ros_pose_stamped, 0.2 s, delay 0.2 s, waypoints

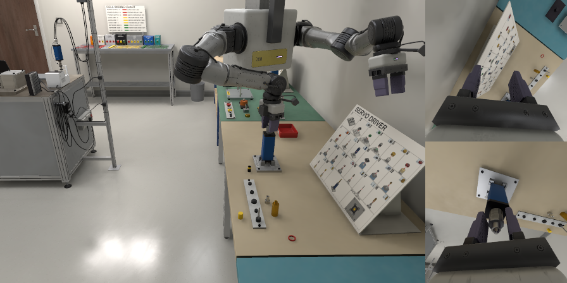R 353 -204 172, 0 1 -100, 100 -6 0, 36. L 713 -75 388, 36 -3 -93, -13 -99 -2, 55. Base. Camera 1199 -976 633, -78 47 -42, 51 86 0
right_pose: {position: {x: 0.3534, y: -0.2039, z: 0.1724}, orientation: {x: -0.729, y: -0.684, z: -0.002, w: 0.002}}
right_gripper: {position: 0.0356}
left_pose: {position: {x: 0.7127, y: -0.0753, z: 0.3882}, orientation: {x: 0.981, y: -0.067, z: 0.182, w: 0.004}}
left_gripper: {position: 0.0550}
base: {forward: 0.0000, left: 0.0000, turn_left: 0.000}

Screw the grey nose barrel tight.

right_pose: {position: {x: 0.3538, y: -0.2033, z: 0.1730}, orientation: {x: -0.340, y: -0.940, z: -0.001, w: 0.000}}
left_pose: {position: {x: 0.7123, y: -0.0756, z: 0.3884}, orientation: {x: 0.982, y: -0.064, z: 0.178, w: 0.004}}
base: {forward: -0.0005, left: 0.0003, turn_left: 0.000}
